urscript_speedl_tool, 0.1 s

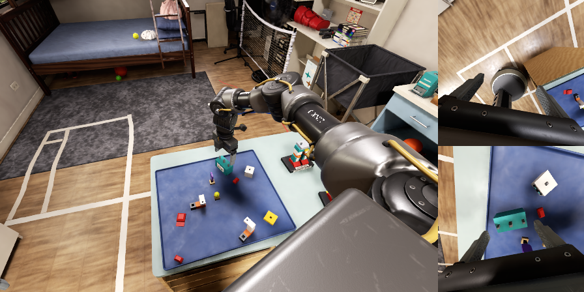R 25 680 602, 0 100 -1, 64 0 -77, 94. L -460 479 30, 1 100 0, 46 -1 89, 110. Base. Camera 778, 0 72 70, 100 0 0

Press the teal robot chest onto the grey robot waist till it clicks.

speedl(in_tool([0.000, -0.003, 0.122, 0.00, 0.00, 0.00]), a=5) # right
rq_move(37) # right
speedl(in_tool([0.000, 0.000, 0.000, 0.00, 0.00, 0.00]), a=5) # left
rq_move(0) # left
set_base([0.000, 0.000, 0.00])
